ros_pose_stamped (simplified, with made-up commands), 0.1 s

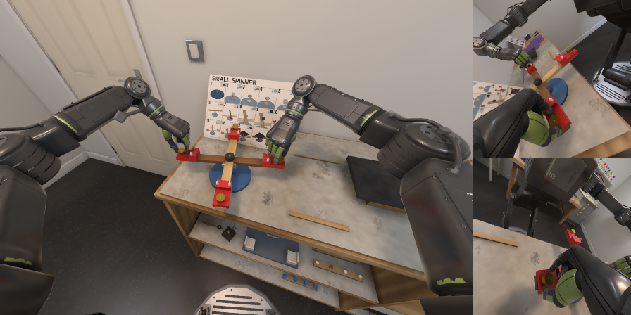R 509 -124 134, 0 0 -100, -78 63 0, 20, tips 15 22 124, 15 71 126, 7 43 74, -10 40 66, -21 39 59. L 529 229 132, 0 -1 -100, 19 98 -1, 9, tips 16 -30 124, 15 -63 125, 7 -45 63, -10 -43 56, -22 -42 51. Base. Head 3 44. Camera 106 6 510, 72 4 -69, 5 -100 0
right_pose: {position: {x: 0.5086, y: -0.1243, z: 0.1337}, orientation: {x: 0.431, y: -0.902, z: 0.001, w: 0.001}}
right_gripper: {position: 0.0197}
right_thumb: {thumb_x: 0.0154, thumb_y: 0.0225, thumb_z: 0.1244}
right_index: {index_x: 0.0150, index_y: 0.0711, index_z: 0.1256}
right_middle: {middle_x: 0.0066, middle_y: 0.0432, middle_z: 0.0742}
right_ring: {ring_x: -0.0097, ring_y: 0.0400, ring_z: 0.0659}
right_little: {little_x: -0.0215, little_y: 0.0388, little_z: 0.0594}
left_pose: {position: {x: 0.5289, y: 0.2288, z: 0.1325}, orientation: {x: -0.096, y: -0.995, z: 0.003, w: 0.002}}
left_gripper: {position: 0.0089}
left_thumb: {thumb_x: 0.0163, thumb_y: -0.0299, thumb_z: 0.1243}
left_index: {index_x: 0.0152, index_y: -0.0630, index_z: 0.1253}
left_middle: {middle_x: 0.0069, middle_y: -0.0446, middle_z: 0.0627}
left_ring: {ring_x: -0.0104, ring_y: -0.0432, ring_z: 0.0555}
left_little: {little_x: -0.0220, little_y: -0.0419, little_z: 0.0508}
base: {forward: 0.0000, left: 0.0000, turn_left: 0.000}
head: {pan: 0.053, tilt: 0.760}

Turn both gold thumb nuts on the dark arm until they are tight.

right_pose: {position: {x: 0.5090, y: -0.1248, z: 0.1330}, orientation: {x: 0.430, y: -0.903, z: 0.001, w: 0.002}}
right_gripper: {position: 0.0179}
right_thumb: {thumb_x: 0.0153, thumb_y: 0.0250, thumb_z: 0.1244}
right_index: {index_x: 0.0150, index_y: 0.0680, index_z: 0.1255}
right_middle: {middle_x: 0.0066, middle_y: 0.0435, middle_z: 0.0740}
right_ring: {ring_x: -0.0098, ring_y: 0.0402, ring_z: 0.0652}
right_little: {little_x: -0.0210, little_y: 0.0389, little_z: 0.0587}
left_pose: {position: {x: 0.5292, y: 0.2287, z: 0.1326}, orientation: {x: -0.095, y: -0.995, z: 0.001, w: 0.002}}
left_gripper: {position: 0.0000}
left_thumb: {thumb_x: 0.0163, thumb_y: -0.0424, thumb_z: 0.1208}
left_index: {index_x: 0.0172, index_y: -0.0507, index_z: 0.1218}
left_middle: {middle_x: 0.0068, middle_y: -0.0447, middle_z: 0.0627}
left_ring: {ring_x: -0.0106, ring_y: -0.0435, ring_z: 0.0553}
left_little: {little_x: -0.0216, little_y: -0.0418, little_z: 0.0508}
